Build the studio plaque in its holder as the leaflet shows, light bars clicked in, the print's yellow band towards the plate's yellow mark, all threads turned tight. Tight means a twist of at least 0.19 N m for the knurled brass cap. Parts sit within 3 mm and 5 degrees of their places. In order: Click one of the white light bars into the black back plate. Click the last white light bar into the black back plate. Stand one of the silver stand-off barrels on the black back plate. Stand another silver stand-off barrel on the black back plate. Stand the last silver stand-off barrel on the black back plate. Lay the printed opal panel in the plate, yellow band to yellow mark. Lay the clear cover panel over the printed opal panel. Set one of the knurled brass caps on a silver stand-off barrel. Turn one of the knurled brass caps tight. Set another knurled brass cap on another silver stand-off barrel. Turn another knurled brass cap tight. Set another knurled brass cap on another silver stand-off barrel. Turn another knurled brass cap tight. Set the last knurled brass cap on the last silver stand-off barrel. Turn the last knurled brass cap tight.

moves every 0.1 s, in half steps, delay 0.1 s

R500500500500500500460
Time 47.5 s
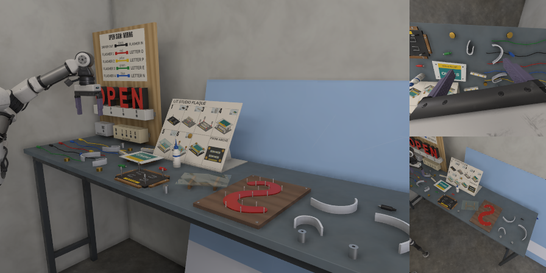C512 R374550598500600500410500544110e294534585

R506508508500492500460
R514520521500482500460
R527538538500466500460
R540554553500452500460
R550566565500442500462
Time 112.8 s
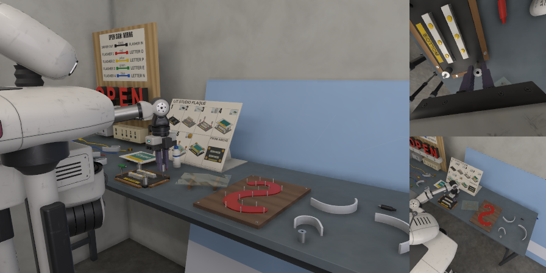C512 R459595537500600501571499570017e377550500

hold
R500500500498500499500
R498502499
R498506499
R500510500
R499514502
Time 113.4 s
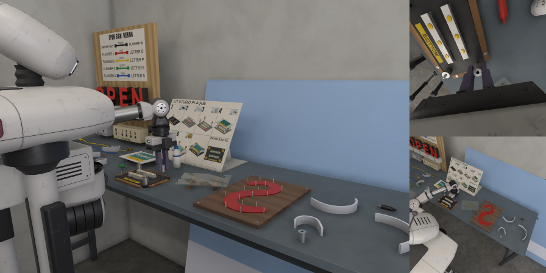C512 R459595537501600500571499570017e376550500

R500514500
R500512500
R500512500
R500512500
R500512500
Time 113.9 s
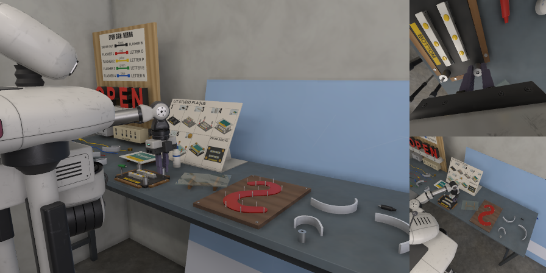C512 R459598538501600500571499570017e376551500

R500512500
R500510500
R500510500
hold
R500504500
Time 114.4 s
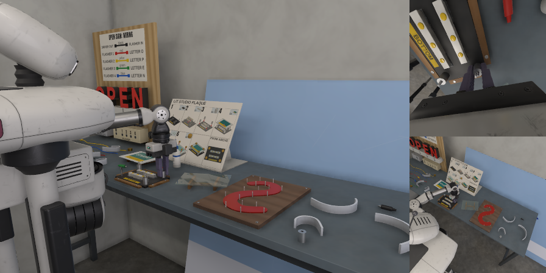C512 R459601538500600500571499570017e376552500

hold
hold
R500502500500500500510
hold
hold
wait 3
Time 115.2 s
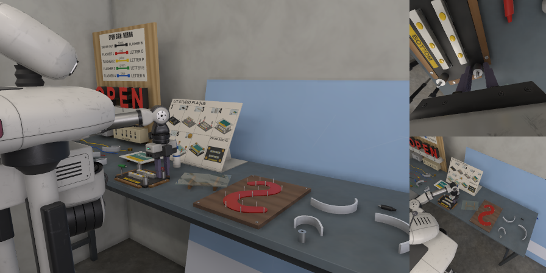C512 R459602538501600500571499570027e375553500

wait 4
R499500502
hold
hold
hold
R500476500
R503450499500502500515
R509424492500508500500
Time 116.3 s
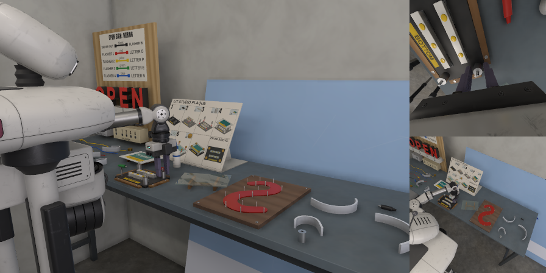C512 R459599538501600500571499570027e376552500

R518418478500516500500
R541436450500540500500
R563462422500562500500
R579486406499578502500
R583496401499582502500
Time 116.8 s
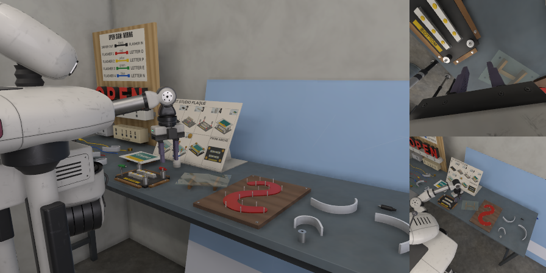C512 R469584526501600500590499544042e381545500

R586500398500584500500e569512535
R584500397500584500500e577514536
R584502397500584500500
R583502399498582499500
R585500399498582499500
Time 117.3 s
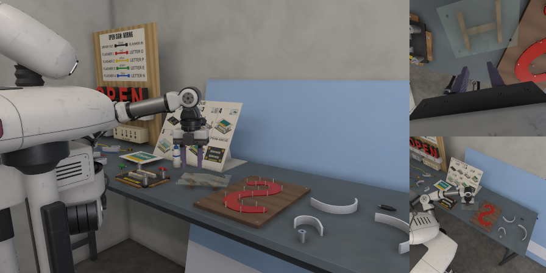C512 R488584503500600501598500478042e399547508

R585500399498582499500
R586500398500582500500
R583500399500582500500
R583500399500584500500
R583500399498584499500
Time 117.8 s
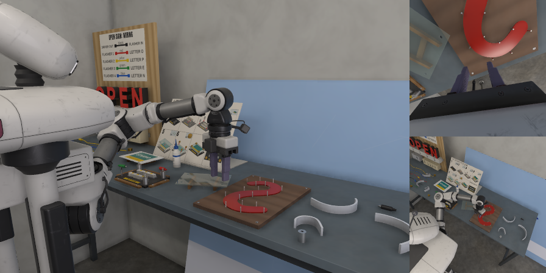C512 R511584474499600501552501415042e428548511

R586500398498582499500e629518473
R586500398499582497500
R585500399499582497500
R585500399500584500500
R585500399500584500500
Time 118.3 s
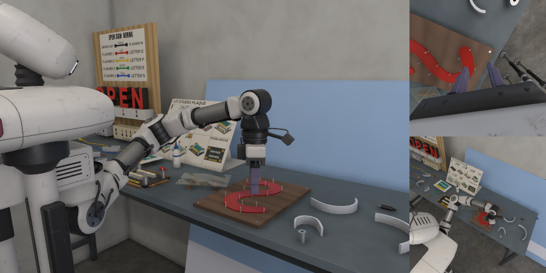C512 R532584448500600500482500402042e460551503

R583502399499582497500
R576508409499574497500
R568516421499564497500
R550534445501546498500
R529548468501528498500
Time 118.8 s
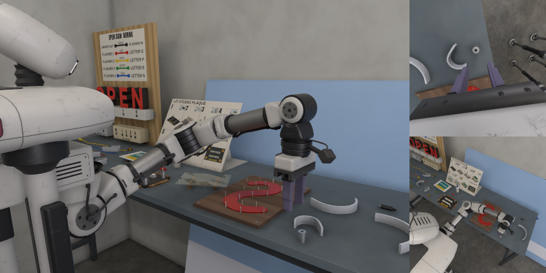C512 R550585426499600500429500430042e485554484

R514554488500512500500
R506546496498504499500
R502530501
hold
hold
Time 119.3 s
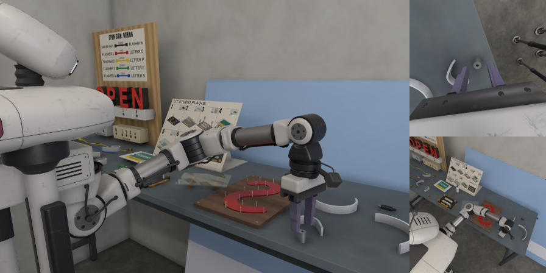C512 R554597422500600500420500440042e489560482

hold
R501514498e497496501
R501528498e495490503
R501534498e494494504
R500530500
R500520500
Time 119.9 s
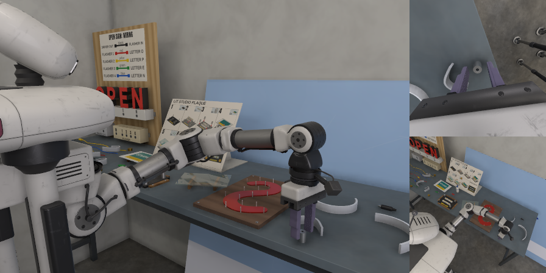C512 R554602421500600500420500440042e488559483

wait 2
R500498500500500500460
R500500500500500500460
R500500500500500500460
hold
R500500500500500500465
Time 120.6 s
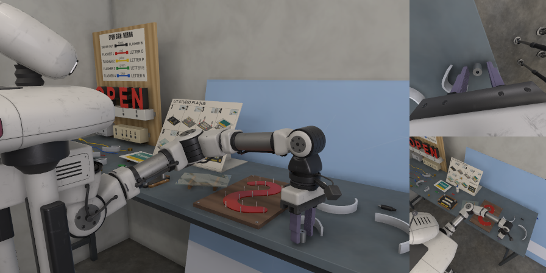C512 R554603421500600500420500440035e488560483

hold
hold
hold
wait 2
R500476500
R499450502
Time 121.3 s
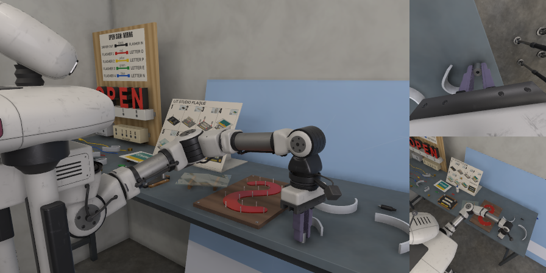C512 R554603421500600500420500440018e488560483

R500424506
R498416518
R496428551500502500500
R493452586
R492478609
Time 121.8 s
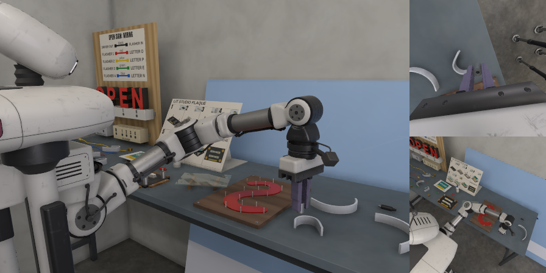C512 R554587426500600500420500440018e486552482

R493492607502502501500
R495500587
R495500559
R498500531
R498500512500500500500
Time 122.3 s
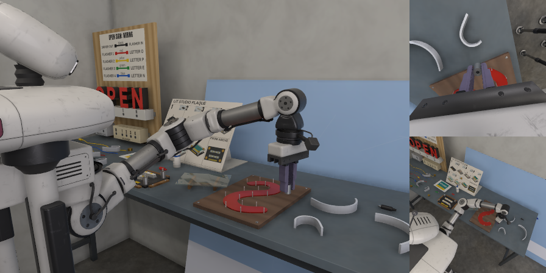C512 R552584450500600500419500441018e477552492

hold
hold
hold
B499500503
B496500511
B490499523
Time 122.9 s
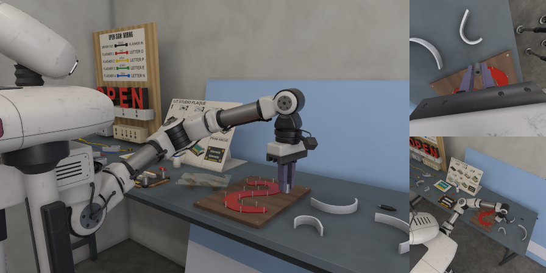C512 R552584451500600500419500441018e476553493

B485499535
B480498547
B476498557
B472497566
B469497572
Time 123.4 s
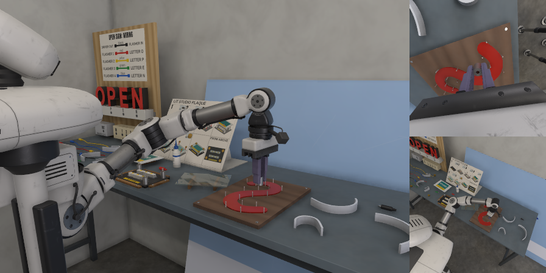C512 R534584469500600500429500429018e456553498

B468496577
B467496580
B467496581
B467497579
B469497575
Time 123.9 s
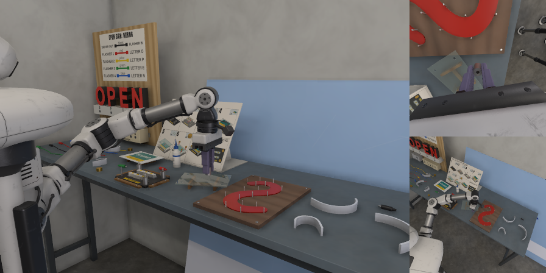C512 R497584493500600500451500413018e414553500

B471497569
B474497561
B478498552
B483498541
B488499529
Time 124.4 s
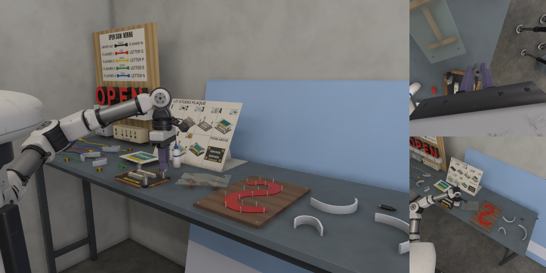C512 R463584505500600500472500404018e379553493

B493500517
hold
hold
hold
hold
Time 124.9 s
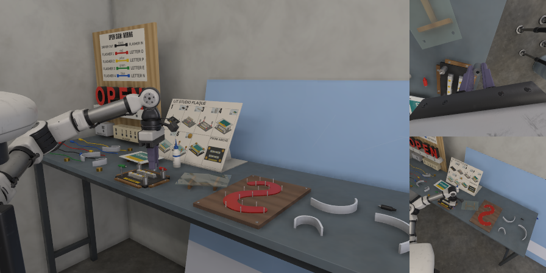C512 R456584506500600500476500403018e370553490

hold
R485494514
R469490532
R443492559
R425498576
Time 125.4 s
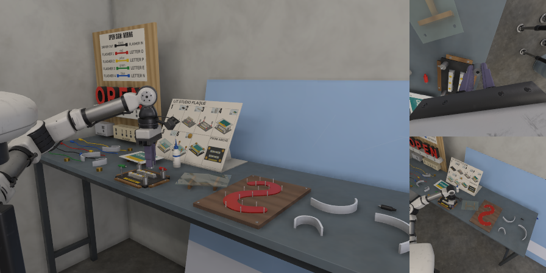C512 R452582510500600500476500403018e368552490

R411500591500502500500
R406500594
R406500596
R409502592
R421508582
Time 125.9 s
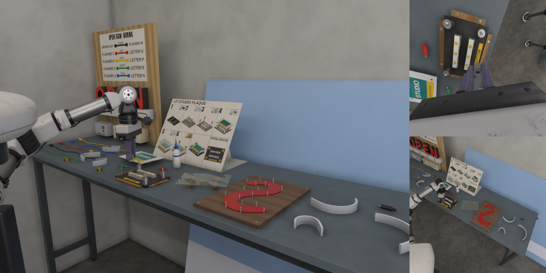C512 R429583533500600500475500403018e356554489

R437518566
R462532540
R482540517e481512500
R496530505e488504498
hold
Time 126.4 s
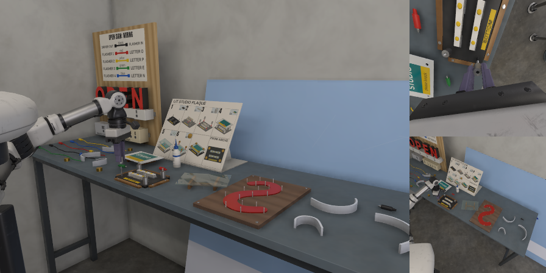C512 R418589545500600500475500403018e351557490

R500500500
hold
hold
R501502498
R503506499
R503508499
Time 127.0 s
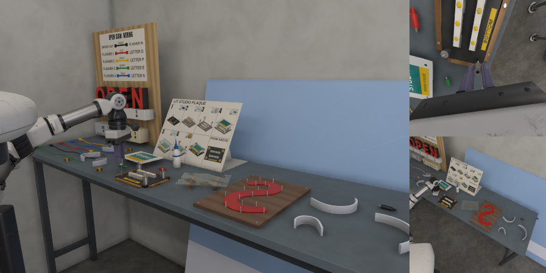C512 R418590545500600500475500403018e351557489

R503510499
R501512498
R500512500
R500512500
R500512500
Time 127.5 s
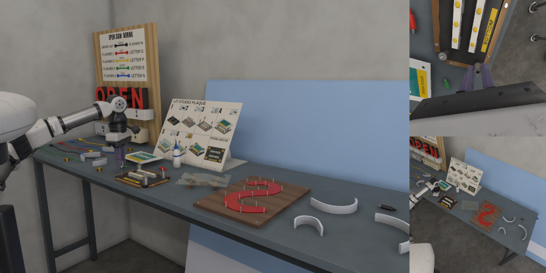C512 R418592545500600500475500403018e350558490

R500514500
R500512500
R500512500
R500512500
R500512500
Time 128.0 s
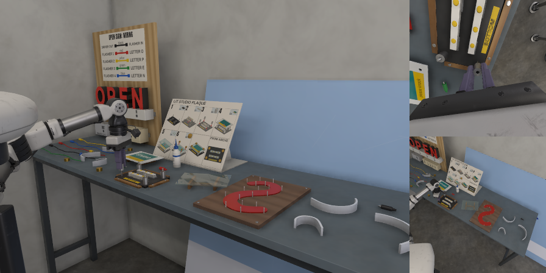C512 R418596545500600500475500403018e349560490

R500512500
R500512500
R500512500
R500512500
R500512500
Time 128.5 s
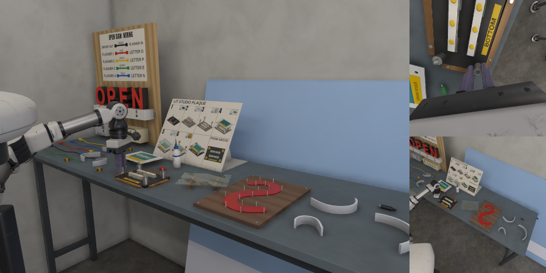C512 R418599545500600500475500403018e348561490

R500510500
R500508500
R498506499
hold
hold
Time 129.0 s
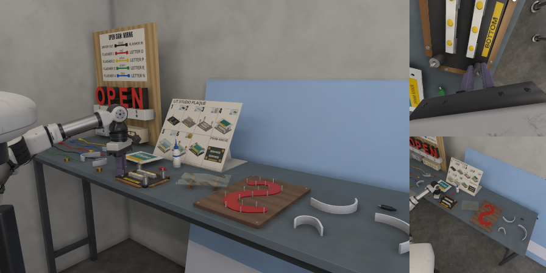C512 R418601545500600500475500403018e348563490

R500500500
hold
R500500500500500500510
R500500500500500500509
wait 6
R500476500
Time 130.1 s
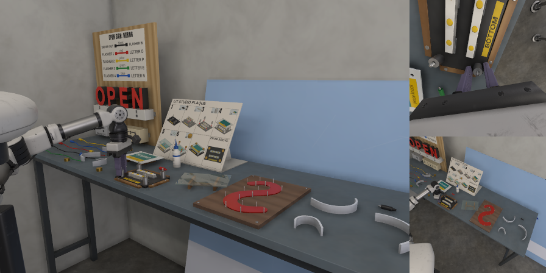C512 R418601545500600500475500403027e348563490

R501450498501502498540
R506420496499502496540
R518412489495506488540
R555428467485518463540
R591452441473530434540
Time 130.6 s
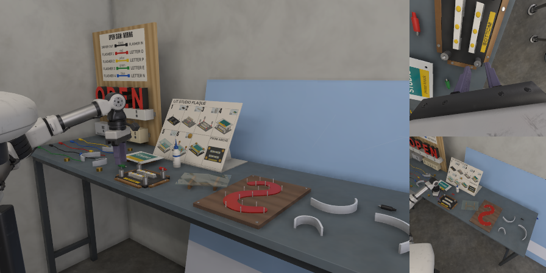C512 R420588544504600499473500404040e350557489

R608454428467534414540
R608434428466530403528
R596402437464522396500
R581374451463512393500
R554350477463498393500
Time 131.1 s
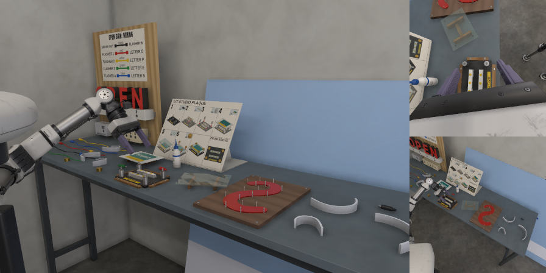C512 R444571528563570468451505413091e348574493

R528334505460486397500
R495330541454474401500
R469338570448464407500
R439360604441454416500
R417388626436450426500
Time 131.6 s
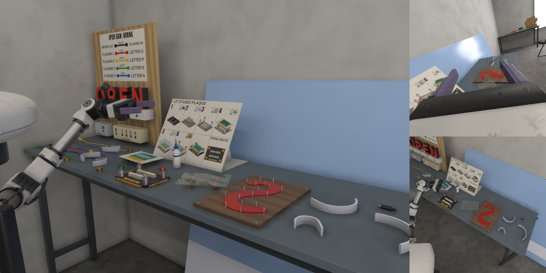C512 R449531532595486471472508404095e350597493

R399424642432450438500
R389450647430450444500
R377466645437450442500
R366474635444448440500
R354490625448446439500
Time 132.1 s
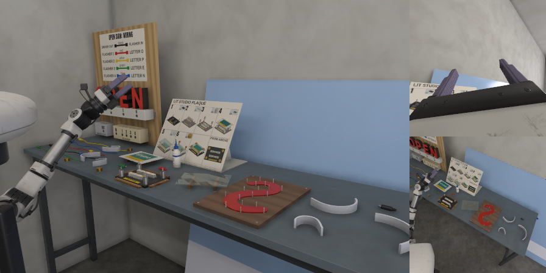C512 R425512566572439532506459409095e344607489

R346508612450444440500
R341538600450444442500e451468488
R346566586446448447500
R383598563440464459500
R436620536434484476500
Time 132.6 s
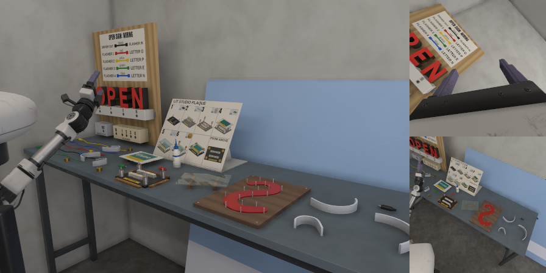C512 R388516593514442580510420441095e332601487

R508628507434514497500
R561626486439540512500
R588618474446552518500
R589614472448554519500
R586606469448552519500
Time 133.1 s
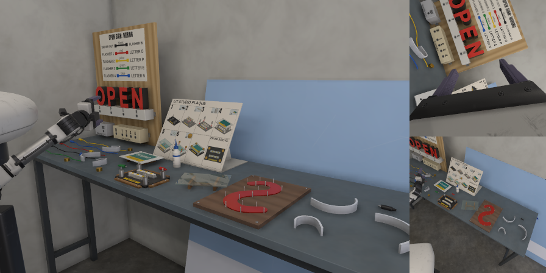C512 R390546595525490596506401488095e318593480

R578600468450550517500
R573594469455546517475e514472509
R567588475457542515500e532510523
R562584484458534518500e550508535
R546566500463520522500e558478536
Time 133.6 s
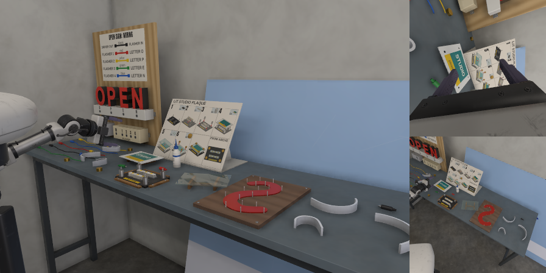C512 R409572587559533574524406523089e317580479

R533560509470510522500e555478531
R519556513480502517500
R508542509488500511500
R501522504
hold
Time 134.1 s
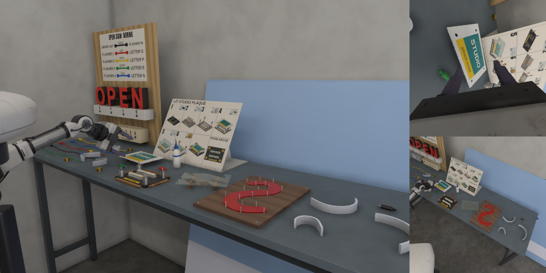C512 R417586589559557558540418540070e328577485

R500500500
hold
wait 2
R504510506
R511522512
R513530517500502500500
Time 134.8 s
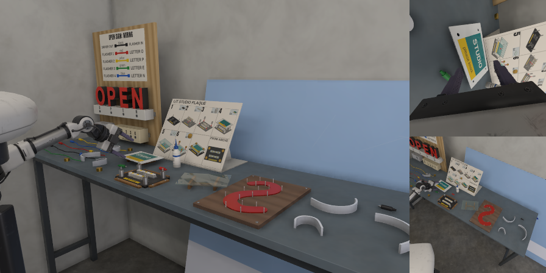C512 R417588589558557558541418541070e328577486

R514528515
R514522515
R514520515
R514516515
R513512513
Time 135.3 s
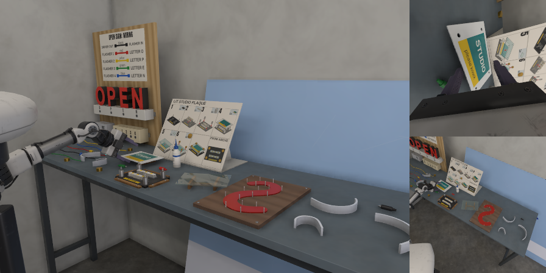C512 R420594593559558557541418540070e333581488

R508506507
R503500503501500498500
R501486503506500496500
R503474505509500490500e489500494
R505468504512500489500
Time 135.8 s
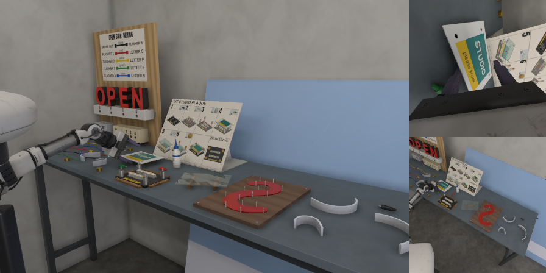C512 R422595595559556558540417539070e335582489

R503472503512500489500
R502480501507500492500
hold
hold
R500502500500500500460
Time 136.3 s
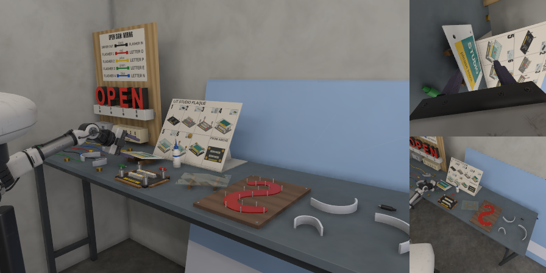C512 R423589595563547561534412533070e333583488

R500502500500500500460
R500500500500500500460
hold
R500500500500500500460
R500500500500500500460
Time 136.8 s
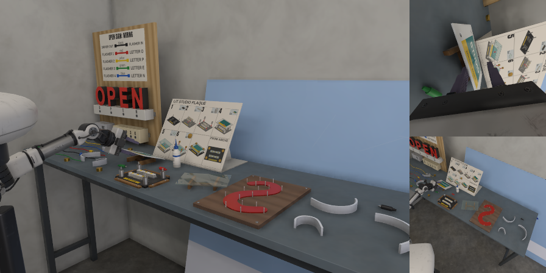C512 R423589595563547561533412533035e333583488

R500500500500500500472
hold
hold
hold
hold
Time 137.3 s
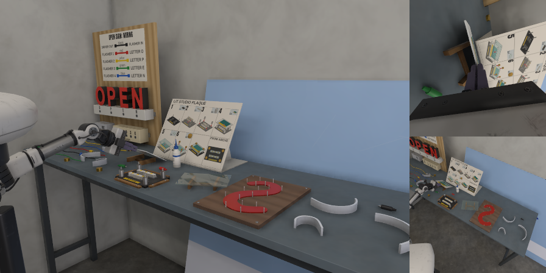C512 R423589595563547561534412533002e333583488

hold
R497486497508500494500
R493472496514498488500
R490462492518496483500
R492458493519496481500
R492462493518496483500
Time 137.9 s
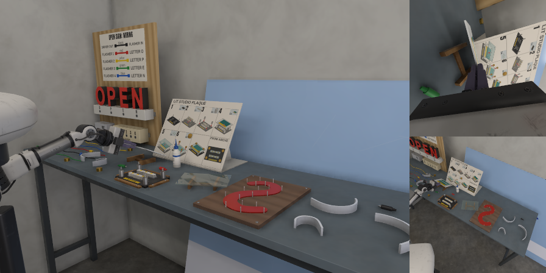C512 R422585595565538565527408527002e329585486

R493468496515498486500e480508489
R497480497e488504492
R499492497503500497500e493498496
Re498500499
hold
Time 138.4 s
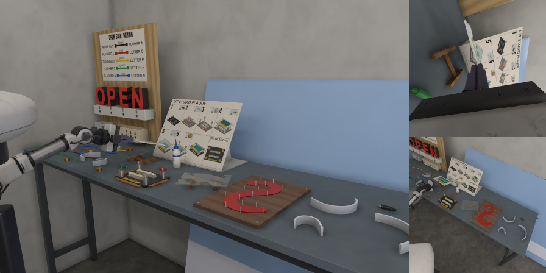C512 R421578593567525570517403518002e325587484

hold
hold
R503502478503498497500
R507504452506498496500
R510504430506498494500
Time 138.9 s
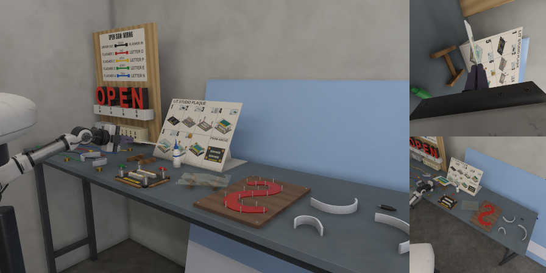C512 R421579592567524570517403517002e324587484

R513506420506500494500
R513506416509500492500
R513504416509500492500
R515504416509498492500
R515506415509498492500
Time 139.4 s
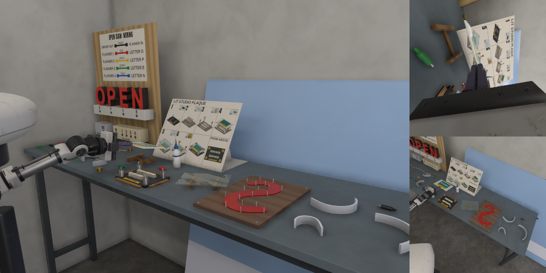C512 R423580572567515573511401511002e315599477

R513506414509498492500
R513504416509498492500
R515504416508498494500
R515506416508498494500
R513506416509498492500
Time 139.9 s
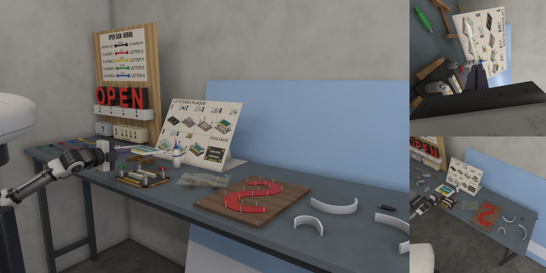C512 R427581551566505575504400503002e315618470

R512508418507498492500
R512520432506500494500
R508534448506500496500
R506544468
R503542484
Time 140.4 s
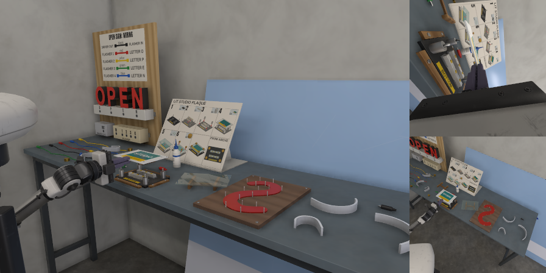C512 R429585532565497576498400497002e318635462

R501528496
hold
hold
hold
R502502501
